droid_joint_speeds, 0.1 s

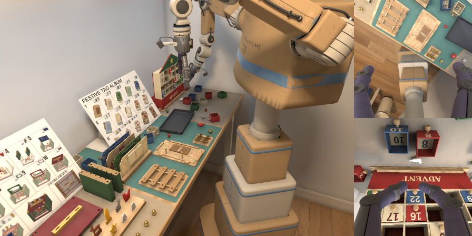R joints -44 114 -42 114 21 -27 46, 238 -598 122, 42 -23 -88, 55 83 5, 17, tips 0 -17 146, 0 17 147. L joints 123 -13 -100 76 -80 35 -91, 347 -11 380, 0 0 -100, 0 -100 0, 126, tips 0 75 146, 0 -74 147. Torso joints 624. Base. Camera 473 807 679, -10 -86 -49, -99 14 -5

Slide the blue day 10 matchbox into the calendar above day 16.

[-0.15, -0.54, -0.18, -0.15, 0.35, 0.07, -0.53, 0.87, 0.000, 0.000, 0.000, 0.000, 0.000, 0.000, 0.00, 0.00, 0.00, 0.00, 0.00, 0.00, 0.00, 0.00, 0.000, 0.000, 0.000, 0.000, 0.000, 0.000, 0.000, 0.000, 0.000, 0.00]
